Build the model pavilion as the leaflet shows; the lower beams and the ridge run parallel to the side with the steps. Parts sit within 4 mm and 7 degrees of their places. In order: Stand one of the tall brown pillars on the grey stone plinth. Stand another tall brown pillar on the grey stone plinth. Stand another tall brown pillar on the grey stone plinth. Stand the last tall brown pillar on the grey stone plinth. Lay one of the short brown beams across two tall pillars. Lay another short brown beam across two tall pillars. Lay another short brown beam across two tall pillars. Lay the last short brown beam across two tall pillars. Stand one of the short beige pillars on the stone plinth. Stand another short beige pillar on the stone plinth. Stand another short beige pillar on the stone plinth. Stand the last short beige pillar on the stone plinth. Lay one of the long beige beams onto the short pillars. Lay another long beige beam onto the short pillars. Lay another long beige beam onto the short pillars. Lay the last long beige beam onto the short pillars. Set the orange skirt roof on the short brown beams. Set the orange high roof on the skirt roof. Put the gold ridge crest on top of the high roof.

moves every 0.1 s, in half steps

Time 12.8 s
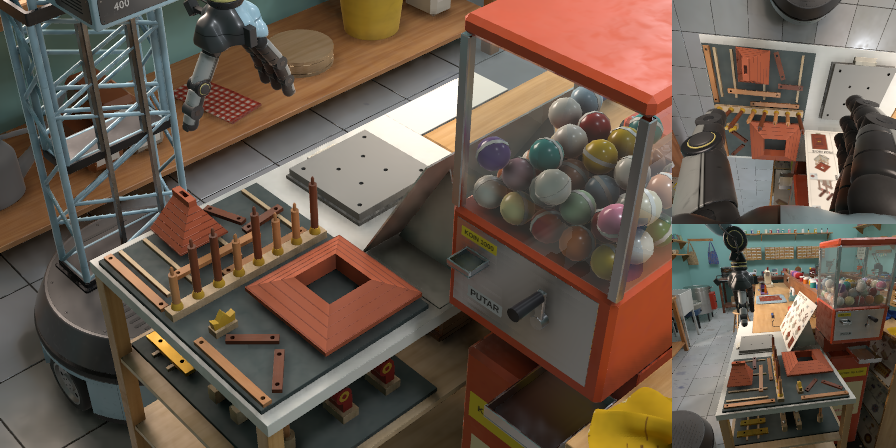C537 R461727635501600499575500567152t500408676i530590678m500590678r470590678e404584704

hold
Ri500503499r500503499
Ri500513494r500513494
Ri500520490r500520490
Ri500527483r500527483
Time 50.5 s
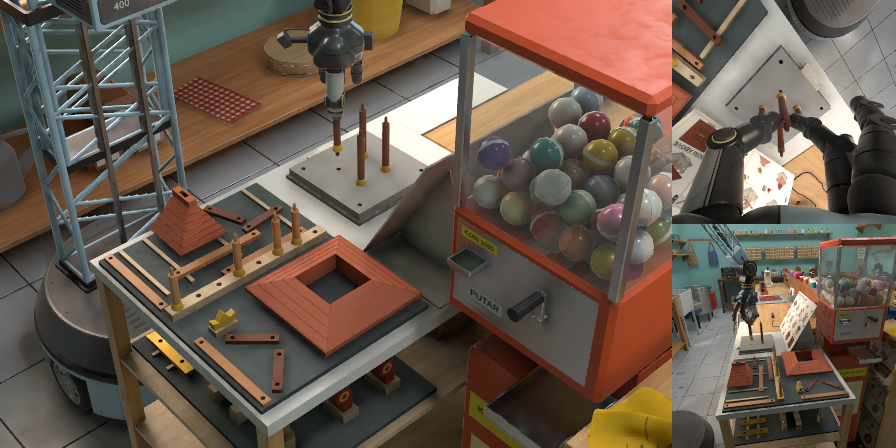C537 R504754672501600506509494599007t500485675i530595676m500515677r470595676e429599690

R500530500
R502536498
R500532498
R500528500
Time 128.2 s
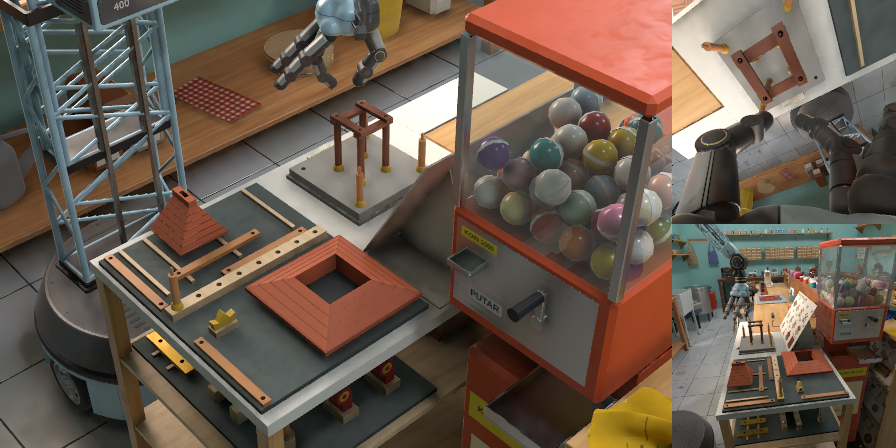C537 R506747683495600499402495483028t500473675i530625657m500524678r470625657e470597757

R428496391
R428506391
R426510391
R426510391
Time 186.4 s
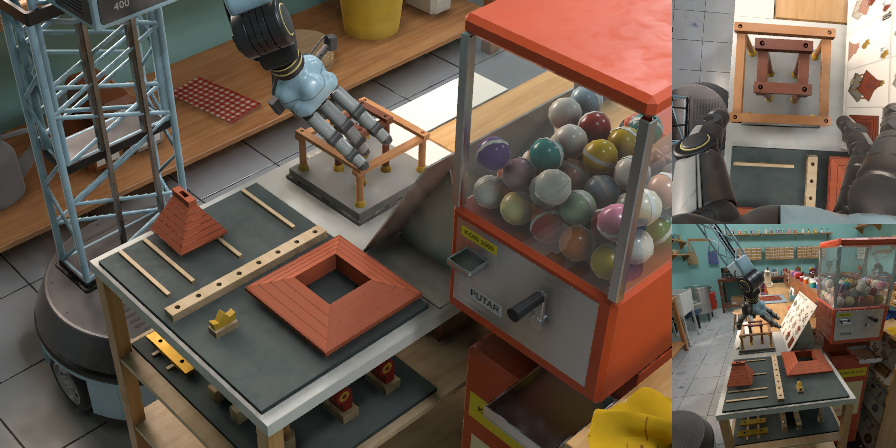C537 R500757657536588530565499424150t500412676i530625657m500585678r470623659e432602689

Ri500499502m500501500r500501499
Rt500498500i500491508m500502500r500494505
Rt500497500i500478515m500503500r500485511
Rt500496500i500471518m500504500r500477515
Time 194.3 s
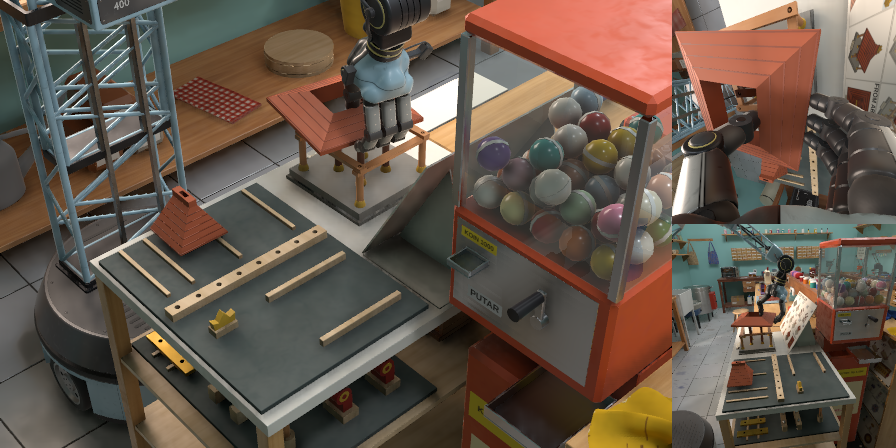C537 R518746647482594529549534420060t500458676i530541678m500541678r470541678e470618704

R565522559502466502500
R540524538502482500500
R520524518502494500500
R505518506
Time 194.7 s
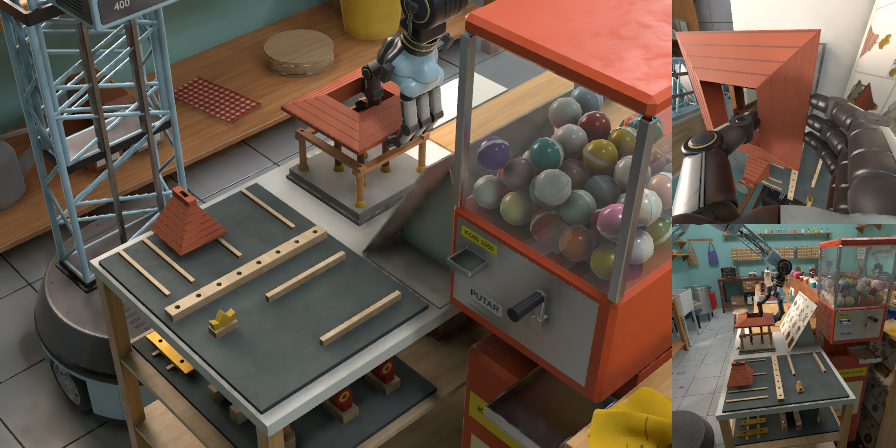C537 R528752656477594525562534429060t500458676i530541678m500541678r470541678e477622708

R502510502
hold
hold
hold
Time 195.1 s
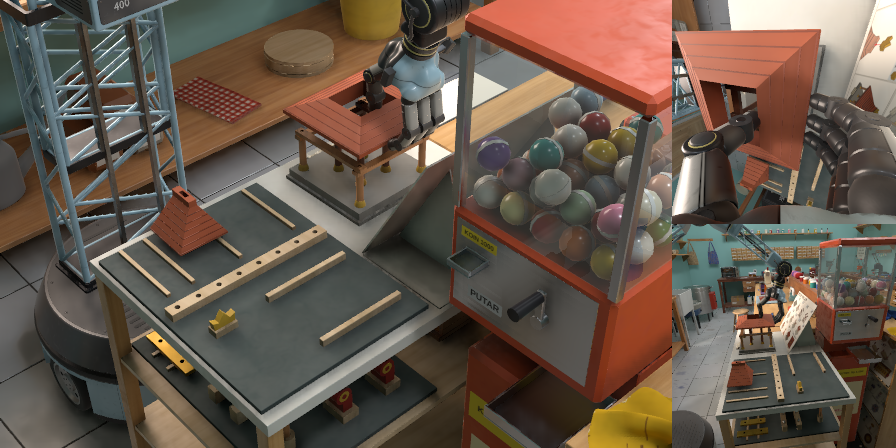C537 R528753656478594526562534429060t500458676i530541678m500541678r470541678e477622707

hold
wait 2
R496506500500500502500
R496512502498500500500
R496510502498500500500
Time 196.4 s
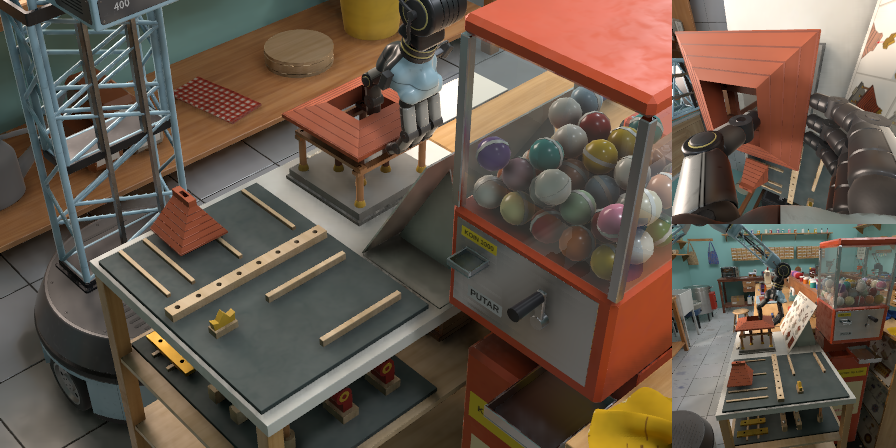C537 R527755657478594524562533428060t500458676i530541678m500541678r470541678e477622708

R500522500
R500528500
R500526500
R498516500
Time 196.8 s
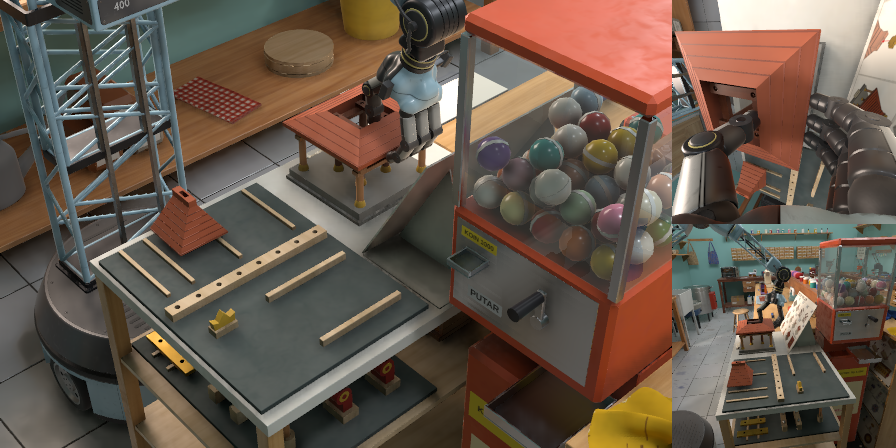C537 R527761657478594524562533428060t500458676i530541678m500541678r470541678e479625707

hold
hold
R500500500
R500502500498500500500t500509498i500495499m500495499r500495499
Rt500503500i500498500m500498500r500498500
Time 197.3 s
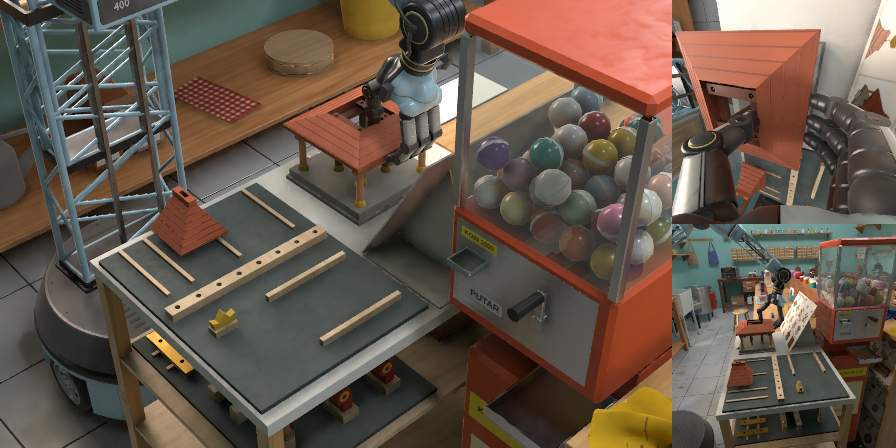C537 R527761657478594524562533428060t500457676i530541678m500541678r470541678e479626707

Rt500499500i500501500m500501500r500501500
hold
Ri500501500m500501500r500501500
Rt500499500i500502500m500502500r500502500
R500498500i500502500m500502500r500502500
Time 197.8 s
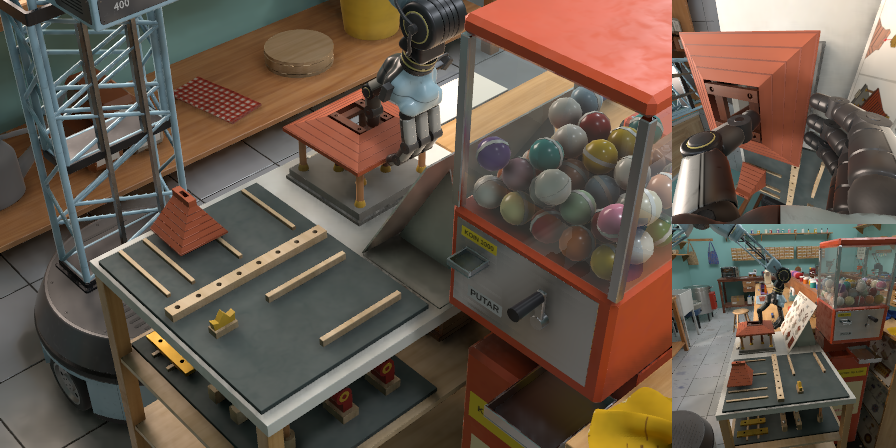C537 R527761657477594524561533428064t500455676i530542678m500542678r470542678e479626707

R500486500t500498500
R500472500
R500464500t500499500
R500468500
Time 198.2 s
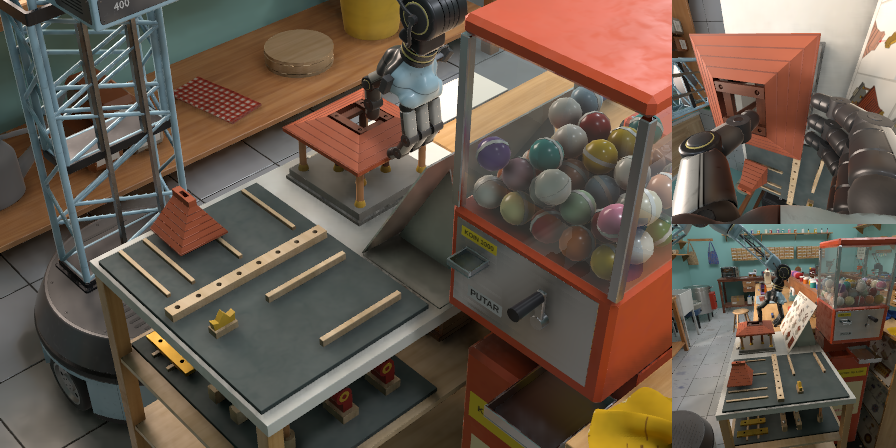C537 R527756657478595524562533428066t500454676i530543678m500543678r470543678e478623708

R500480500
hold
hold
hold
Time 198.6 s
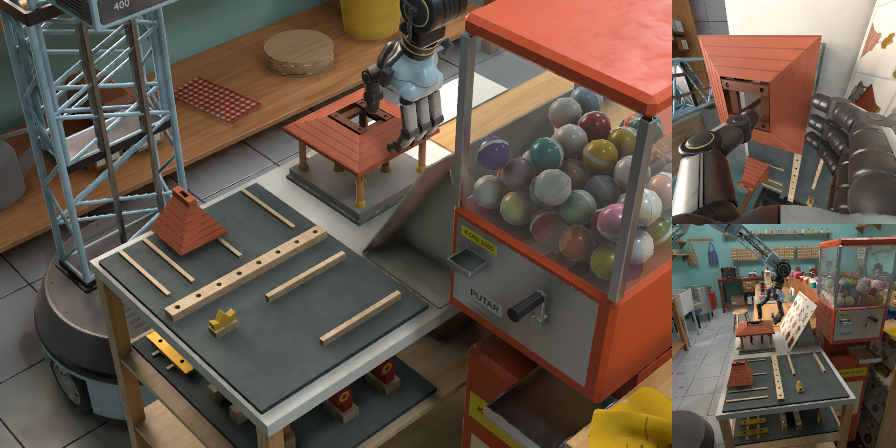C537 R528754657478595524562533428066t500454676i530543678m500543678r470543678e477622708

Rt500498501i500505501m500503501r500505501
Rt500486504i500519501m500514503r500519502
Rt500469504i500554495m500526503r500554495
Rt500459500i500559489m500537500r500563486
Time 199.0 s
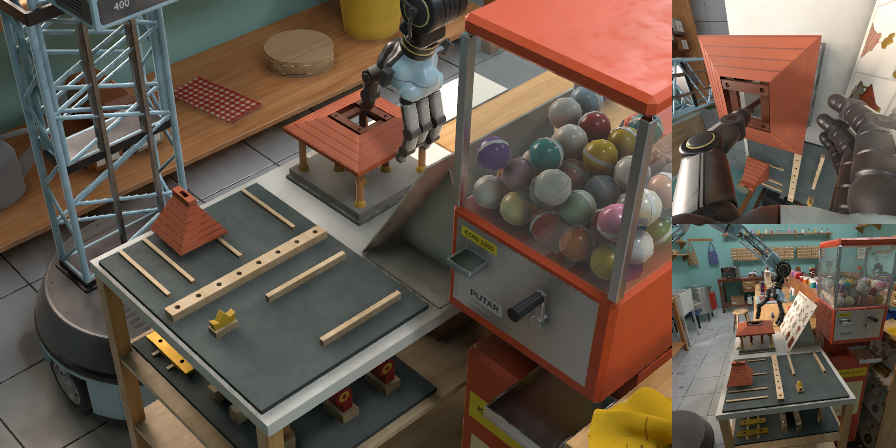C537 R528754657478594524562533428106t500434680i530580679m500563682r470580679e477622708

Rt500467497i500556479m500533497r500549484
Rt500482496i500528485m500521496r500526486
Rt500491497i500515489r500514490
Rt500496498i500508494r500510492
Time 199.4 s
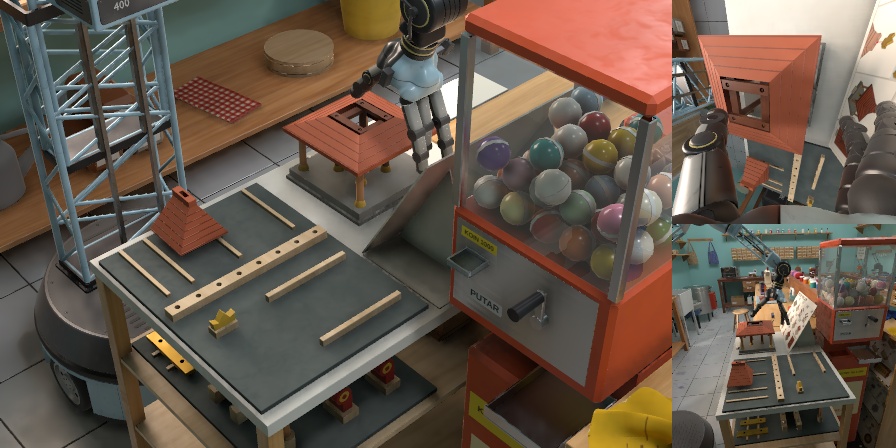C537 R528754657478594524562533428152t500408677i530620660m500590678r470619661e477622708

Rr500507494
R498494500t500503499m500497500
R498484500t500506500m500493500
R492470499500498498500t500509500m500490500
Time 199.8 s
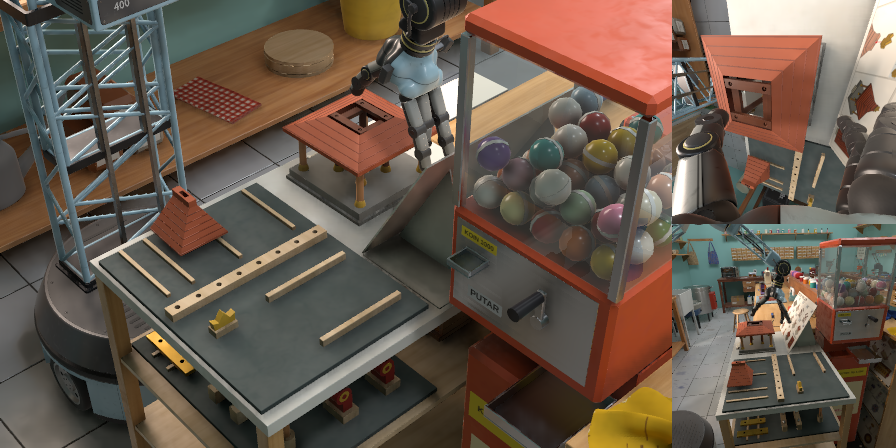C537 R527752657478595524562533428149t500412676i530624658m500585679r470624657e477621709

R483462496500494498500t500510500m500490500
R467460490498488498500t500510499m500490499
R446468484496480496500t500508499m500490499
R431480479495472494500t500507500m500490500
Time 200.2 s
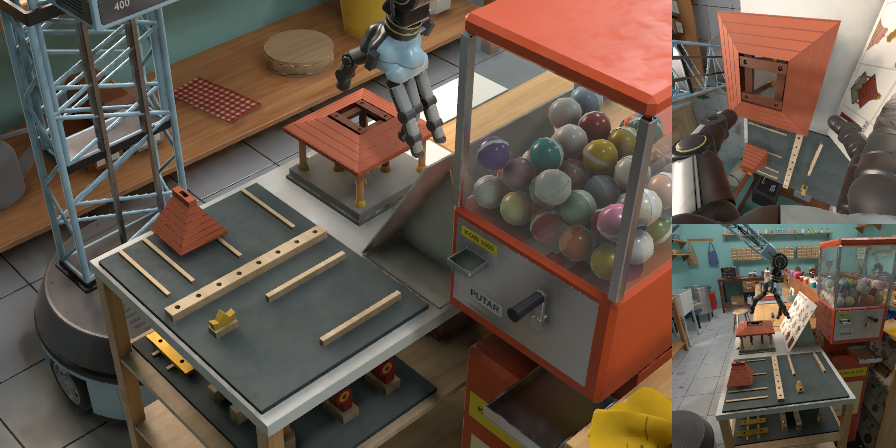C537 R519745654478596519570529435124t500424676i530624658m500571678r470624657e471613710

R425494478495466494500t500506500m500490500
R425504480495462492500t500507499m500489500
R425512480495460492500t500508499m500489500
R425512480495458490500t500508499m500489500e460466502
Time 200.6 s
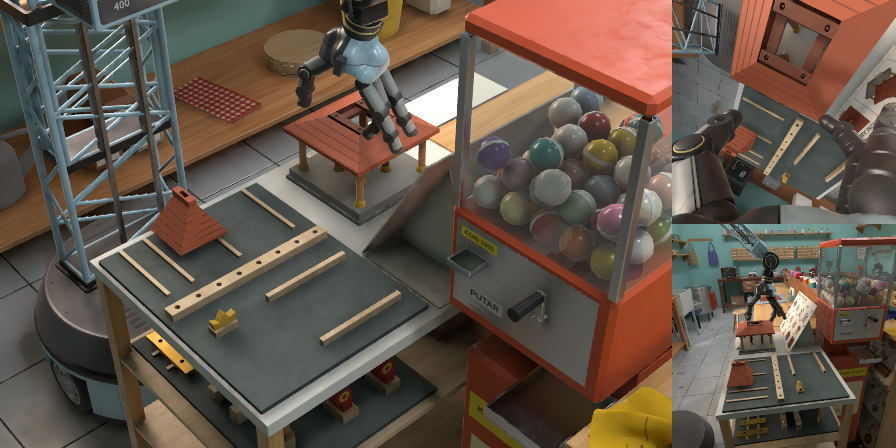C537 R503746649480597510588523457103t500432676i530624658m500558678r470624657e461605710

R425516478495460490500t500508500m500489500
R425516480495460490500t500508500m500489500
R425516478497460490500t500509500m500488500
R425514478499460490500t500510500m500488500
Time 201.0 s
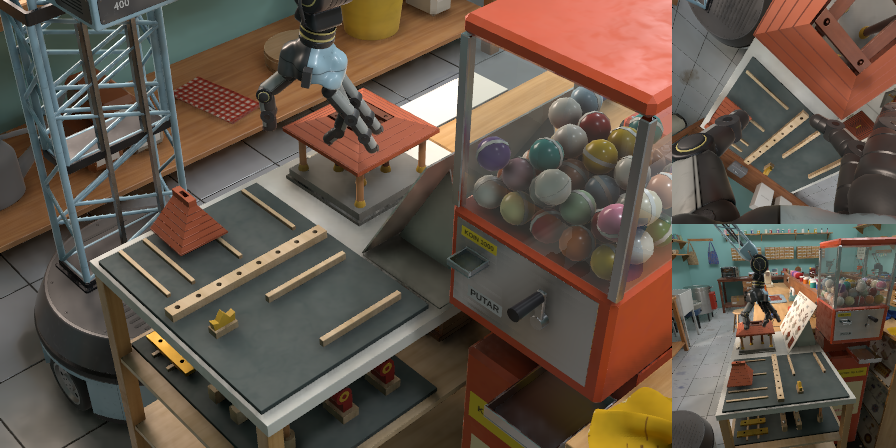C537 R487749644485599502598515485080t500441676i530624658m500544678r470624657e451599709

R427514478499460490500t500510500m500488500
R425516480501460490500t500509500m500488500
R425516478501460488500t500510500m500489500
R425516476501460488500t500511500m500495500
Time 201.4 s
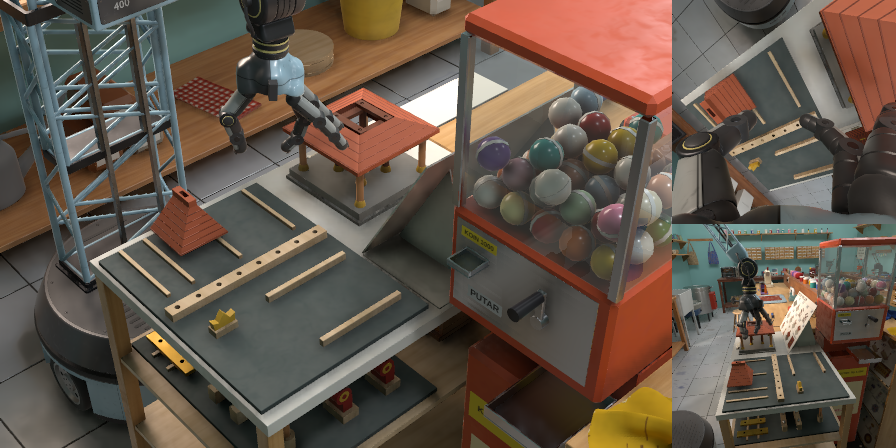C537 R472753639493600499599507516055t500452676i530624658m500530678r470624657e438595703

R425516478503460490500t500512500m500495500
R427516478503460490500t500512500m500496500e444498470
R427516478505462489500t500512500e455500475
R427516478505462489500t500508500m500499500e453504471
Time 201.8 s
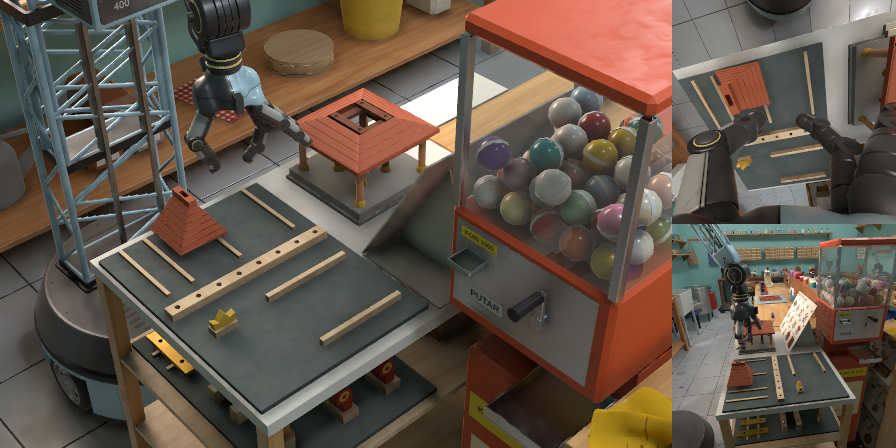C537 R456756634501600500590499544038t500465676i530624658m500526678r470624657e426594696

R427516478505466491500t500504499i500499500m500491498r500498502e442506464
R433514479503472494500t500501500i500501499m500499500r500501500
R442512482504480496500t500503500m500501500
R452510485504488498500t500504499i500503497m500497499r500500501
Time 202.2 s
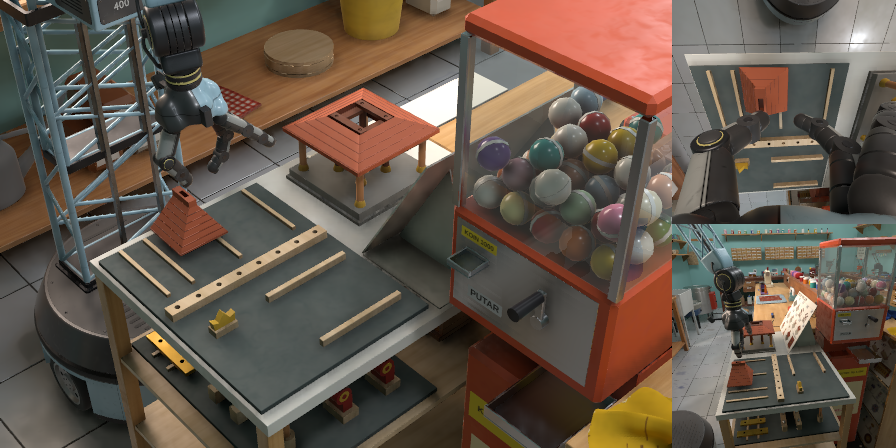C537 R443759630505600504580494560032t500469676i530622660m500524677r470625656e414595689

R460510486502494498500t500510497i500499501m500486495r500494505
R471508491500496498500t500501501i500503497m500502501r500499500
R477504494t500500501i500505496r500502498
R485502496r500503497
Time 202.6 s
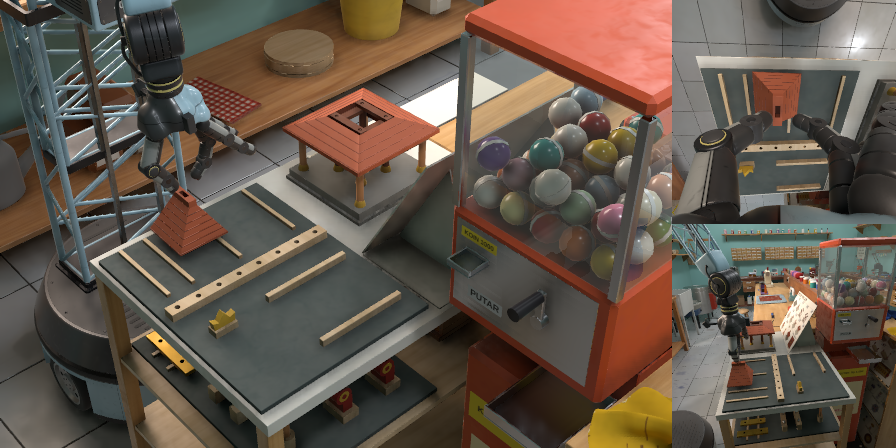C537 R437761628506600504578493562028t500472675i530623658m500523678r470620661e409596686

Ri500503497r500503497
Rr500505496
R500500500m500501500r500505496
hold
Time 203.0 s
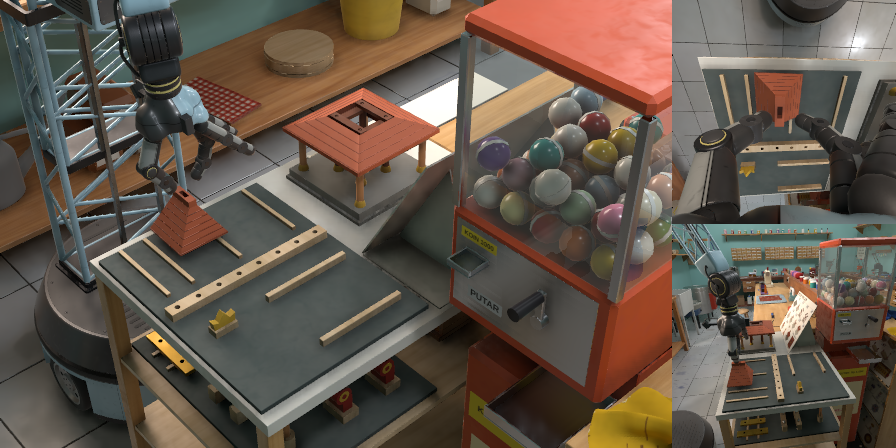C537 R436761628506600504578493562030t500472676i530625657m500525678r470621661e408596686

Rr500504496
hold
hold
R498518496m500498499r500501499
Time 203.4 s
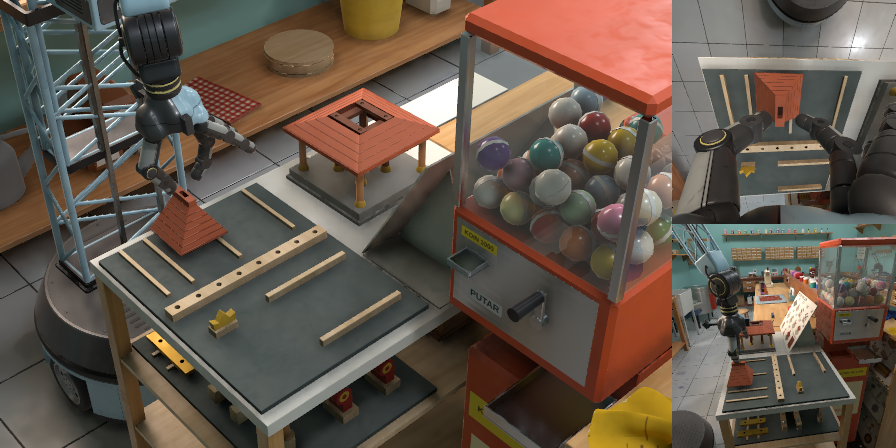C537 R436761628506600504578493562031t500472676i530625657m500526678r470624657e408596686

R497536492t500503499i500497502m500494498r500498502
R497544492t500501500i500500501m500499500r500501500
R500536496500498500500t500502500m500498500r500500501
R500518500t500505499i500497503m500493498r500496503
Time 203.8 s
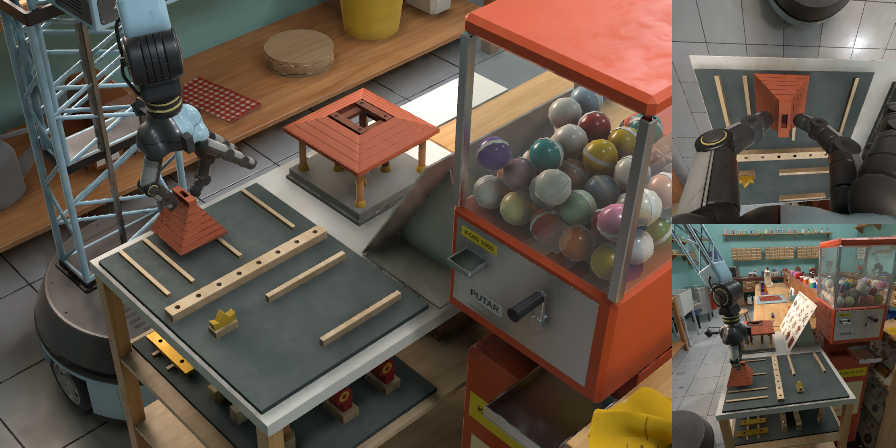C537 R436769627506600505578493562026t500473675i530624657m500523677r470624658e409601680

Rt500499500i500501500m500500501r500500499
Rt500499501m500503501r500502498
Rt500498501
R500500500t500500501m500499501
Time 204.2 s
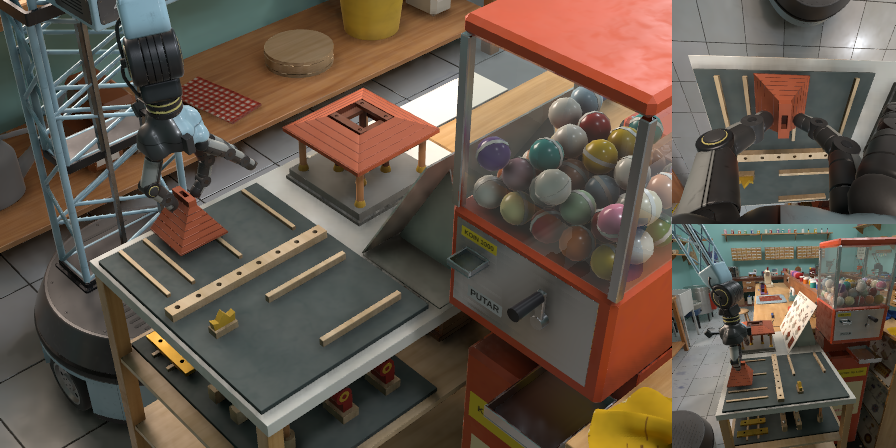C537 R436769627506600504578493562027t500473676i530625657m500523678r470625657e409602680

R500502500t500504500m500496500
Rt500505500m500495500
R500502500t500505500m500494500
Rt500505500m500495500
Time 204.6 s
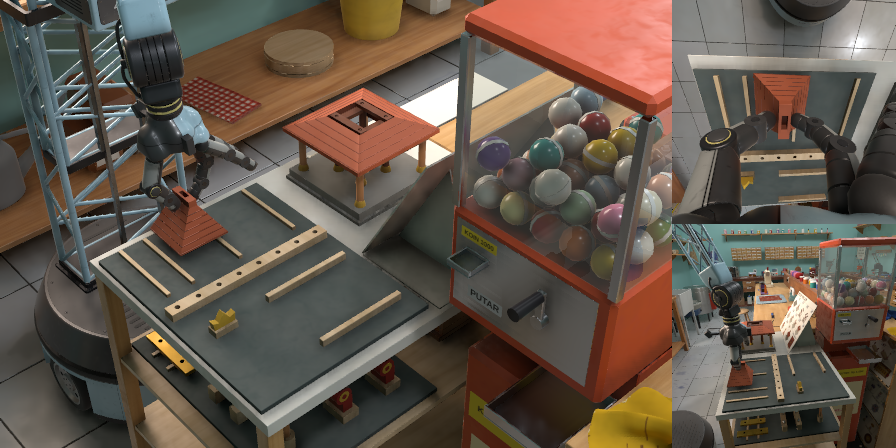C537 R436770627506600504578493562016t500478676i530625657m500518678r470625656e409602680

Rt500505500m500495500
Rt500505500m500500499
Rt500503499m500494498r500499501
Rt500509496i500496504m500482493r500495504
Rt500515493i500493506m500472487r500493506
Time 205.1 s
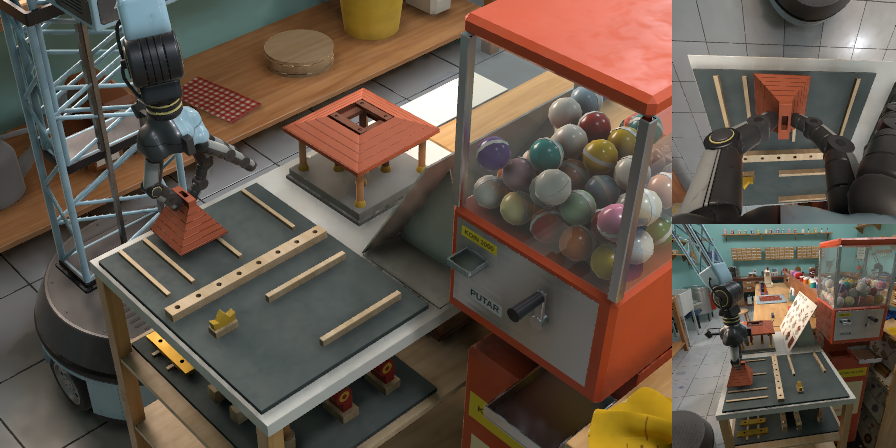C537 R436770627506600504578493562011t500481676i530624658m500516678r470623658e409602680

Rt500518492i500493506m500471486r500492506
Rt500519492i500492506r500492506
R500496500i500492506r500492506
R500488500t500518492i500492506r500492505
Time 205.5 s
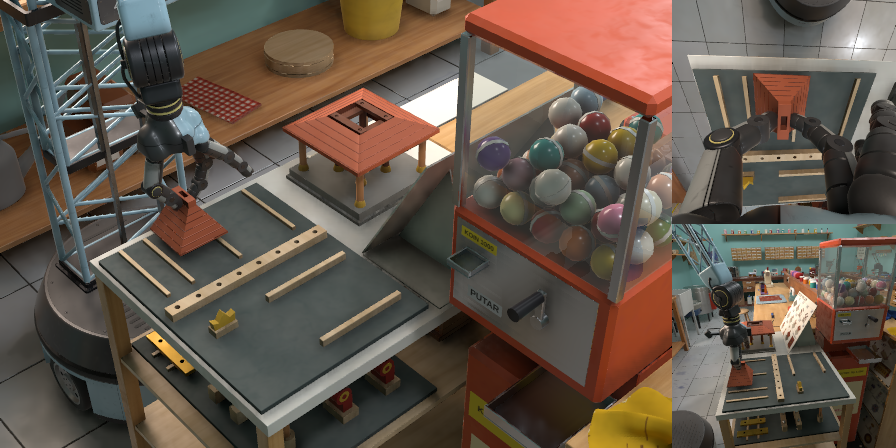C537 R436770627506600504578493562010t500481676i530614666m500514678r470614665e409602680

R500476500i500492505r500492505
R502460502500502500500i500493505r500492505
R507446505500504500500i500495503r500492505
R526430515500514500500i500496502r500492504
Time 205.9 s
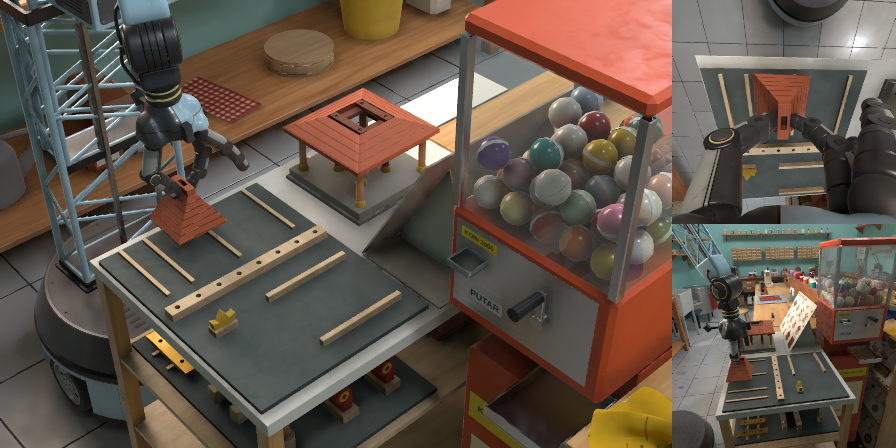C537 R436762627506600504579493561010t500481675i530606671m500514678r470604672e408597685

R549420529500526502500i500499500r500492504
R575426542500542502500i500498501r500493503
R588440551500554500500i500496502
R592456550502558500500e558474568
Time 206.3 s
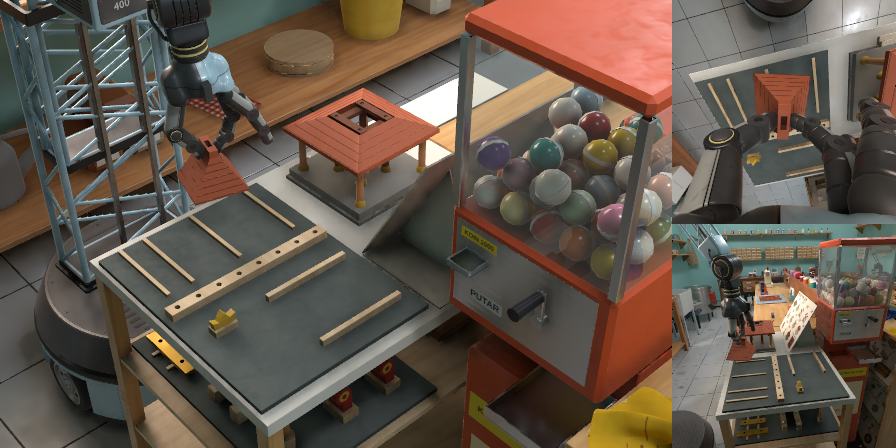C537 R450747635506600502593493536010t500481675i530602673m500514678r470595676e415588700

R590464551502556500500e557482560
R590470551500554500500i500497501
R586470549500552500500
R584470547500550500500i500497501
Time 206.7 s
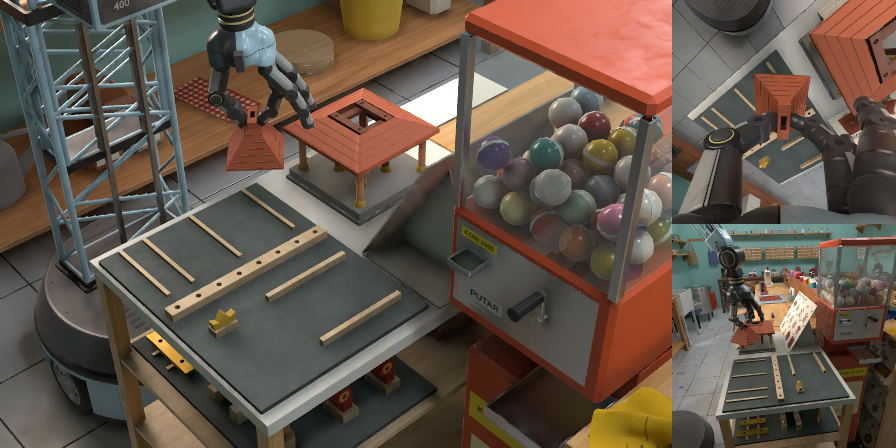C537 R469740646507600499600493497010t500482675i530598675m500514678r470595676e426585713

R586470547500550500500i500497501
R586472549500550500500
R584472547500552500500
R584470547500552500500
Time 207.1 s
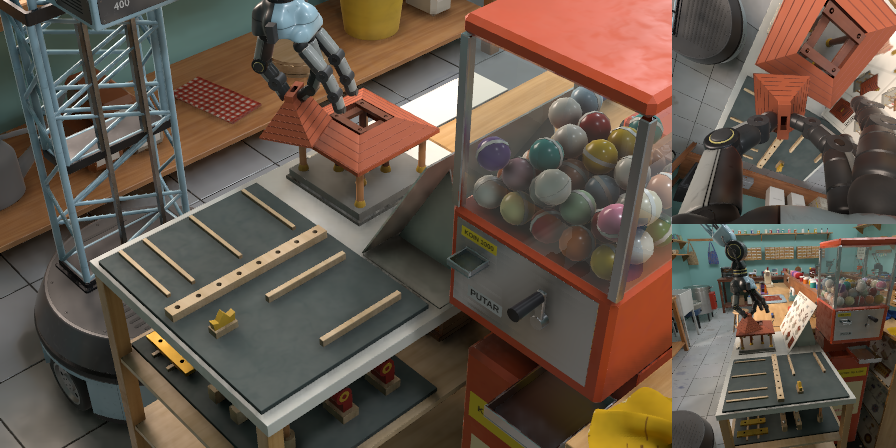C537 R487735656506600497591493460010t500482675i530595676m500514678r470595676e435583724

R588470549500552500500
R594470552500550500500
R590478551500542500500
R577488544500530500500
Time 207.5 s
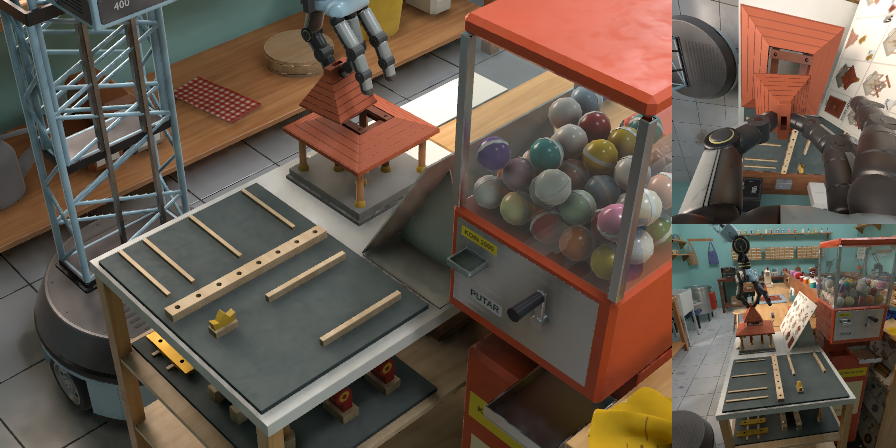C537 R507729667505600495571493430010t500482675i530595676m500514678r470595676e443584734

R556504530500516500500
R530516515500506500500
R511518507
R502510502
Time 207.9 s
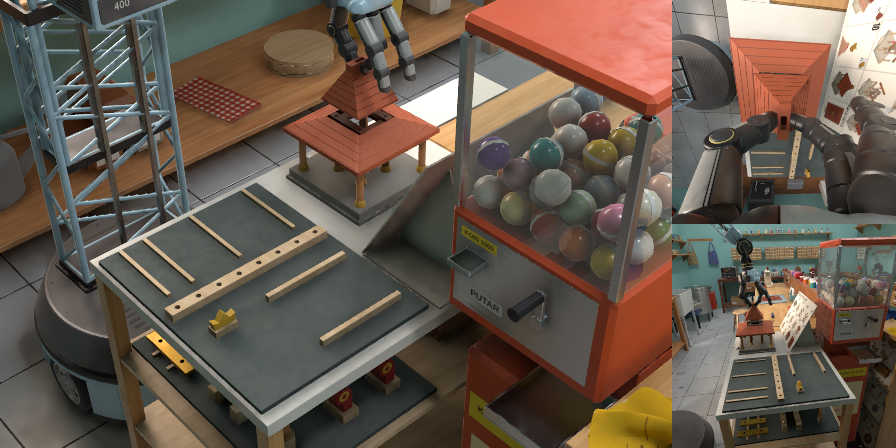C537 R515731671504600495566494425010t500482675i530595676m500514678r470595676e449586736

R500502502500500498500
R500500500
hold
hold
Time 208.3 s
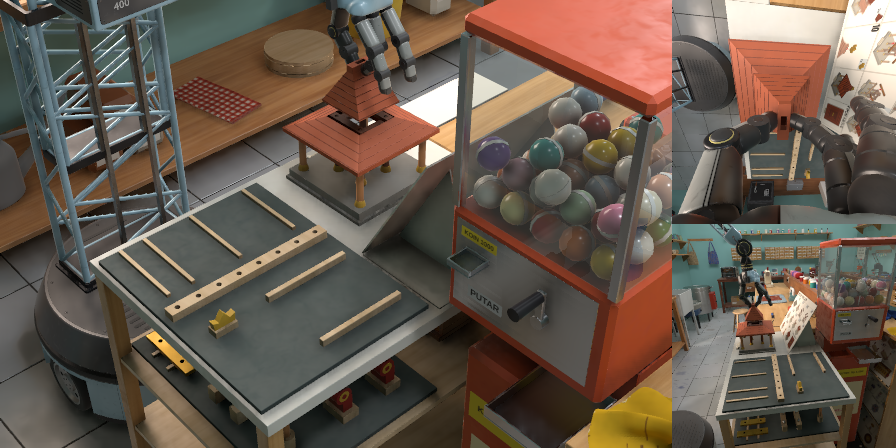C537 R515732671504600495566493425010t500482675i530595676m500514678r470595676e449586735

R500498500500502500500
hold
hold
hold
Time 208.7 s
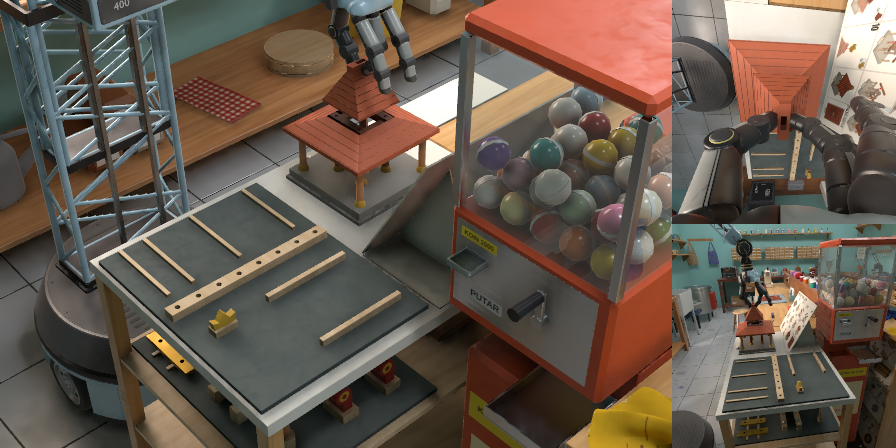C537 R515732671504600494565493424010t500482675i530595676m500514678r470595676e449586736

R500514500
R500528500
R500532500
R500524500e516512498
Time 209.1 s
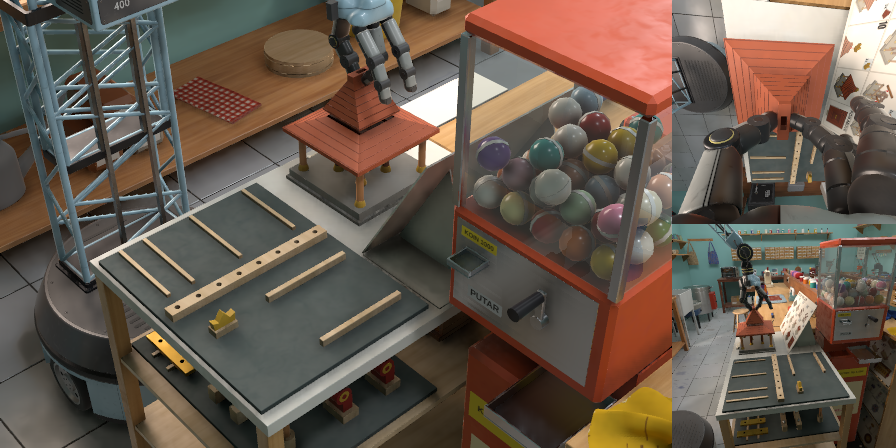C537 R515737671504600495565493424010t500482675i530595676m500514678r470595676e451588734

R500512500
R500504500
R500498500
hold
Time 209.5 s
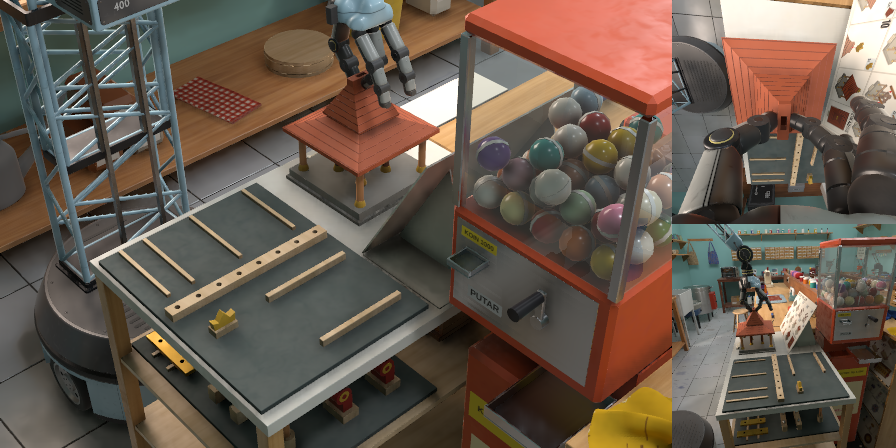C537 R515738671504600495565493424010t500482675i530595676m500514678r470595676e453589734

hold
hold
R500502500t500509496m500486494
R500506500t500500499m500499500
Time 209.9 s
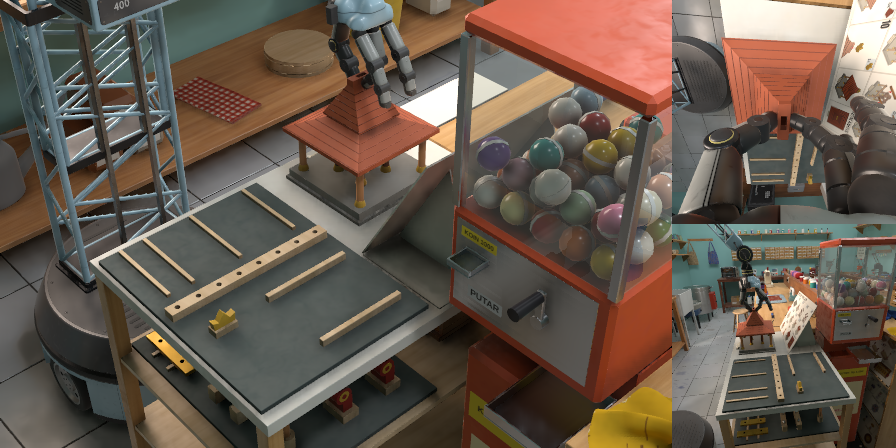C537 R515739671504600494565493424010t500481675i530595676m500515678r470595676e453589734

Rt500499500m500501500
hold
Rt500499500
Ri500502499m500501500r500502499
Rt500495500i500504498m500505500r500504498
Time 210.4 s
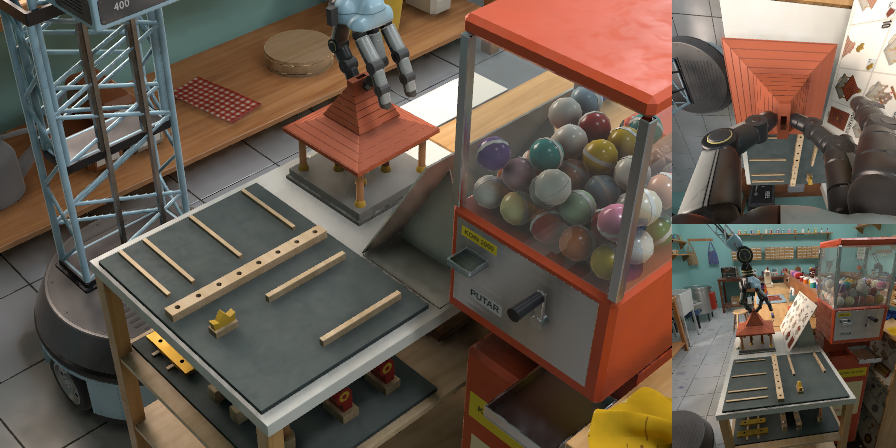C537 R515739671504600495565493424014t500479676i530595676m500517678r470595676e453590734

Rt500493500i500515492m500508500r500516492
Rt500495500i500520488m500506500r500520489
Rt500498500i500519488m500503500r500516490
R500496500i500515489m500502500r500514490
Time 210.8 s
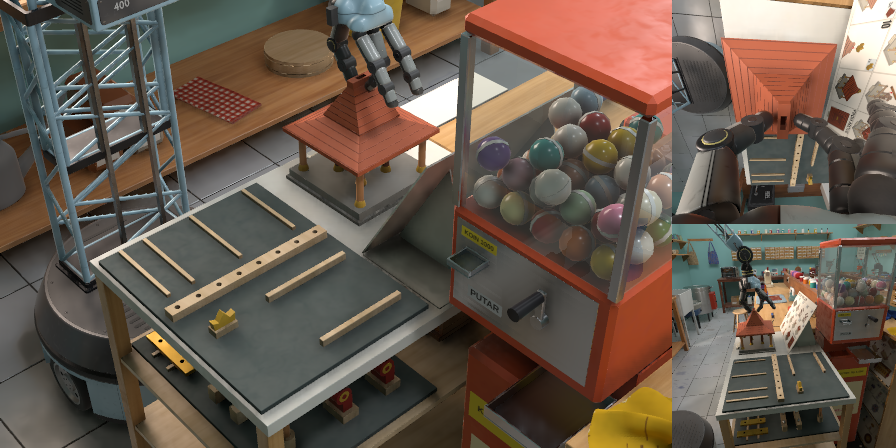C537 R515739671504600494565493424027t500473676i530614665m500524678r470613666e453590734

R500478500t500499500i500509493r500510492
R498456496i500506495r500507494
R483440474
R468442447r500502498
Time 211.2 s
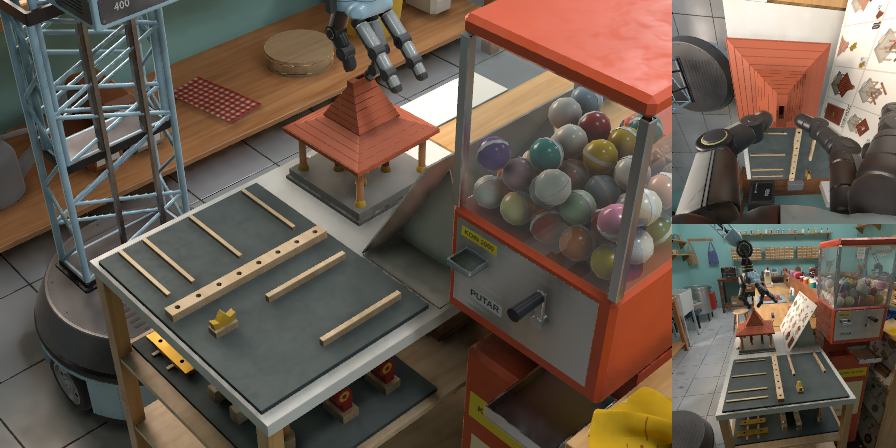C537 R515733671505600494565493424029t500473676i530623658m500525678r470623658e449587735

R453476417
R443516400
R440544394
R438554394
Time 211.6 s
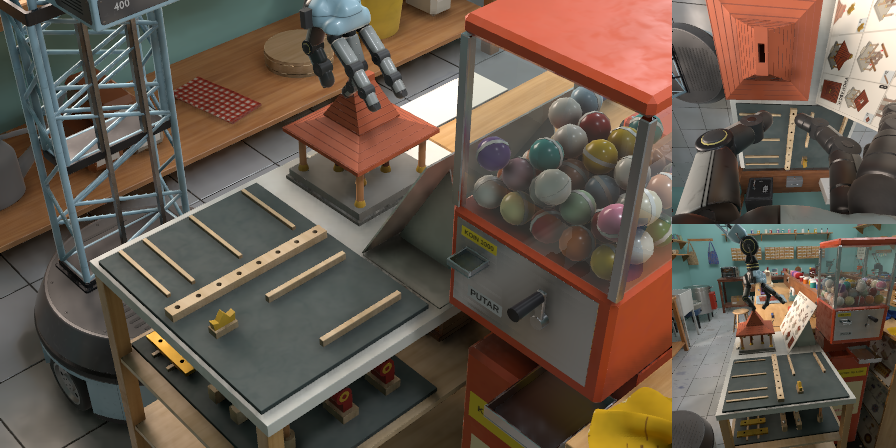C537 R503732650504600495565493424029t500473676i530624657m500525678r470624657e447589725

R438554396
R441554398
R441554398
R441554398498502498500e500544422
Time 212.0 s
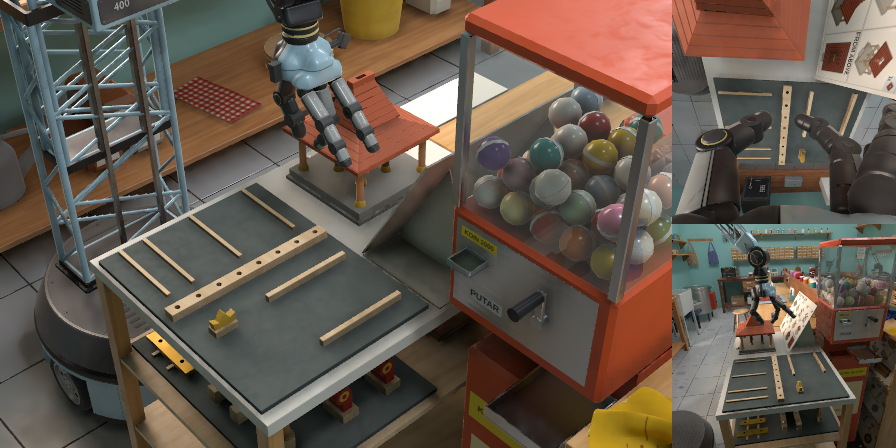C537 R490744628504600495565494424029t500472676i530624657m500525678r470624657e447597708

R441554398e496546422
R441552398e491550420
R441554398
R440554396
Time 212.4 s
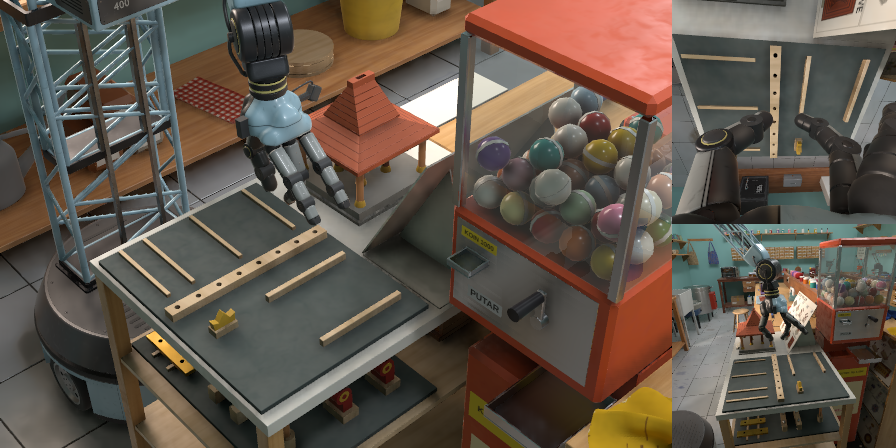C537 R479754608504600495564493424029t500472676i530624657m500525678r470624657e446608690

R440554396
R441552398
R443552400
R445550403
